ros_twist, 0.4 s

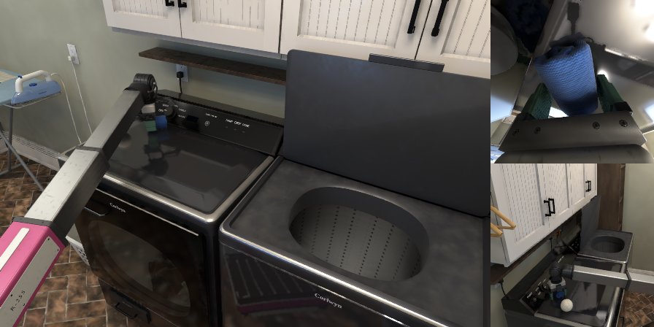R 399 964 990, 0 0 -100, -1 -100 0, 76. Camera 441 -395 1639, 23 81 -55, 96 -26 1

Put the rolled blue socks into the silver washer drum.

twist: {linear: {x: -0.001, y: 0.000, z: -0.002}, angular: {x: 0.00, y: 0.00, z: 0.00}}
gripper: {position: 0.041}
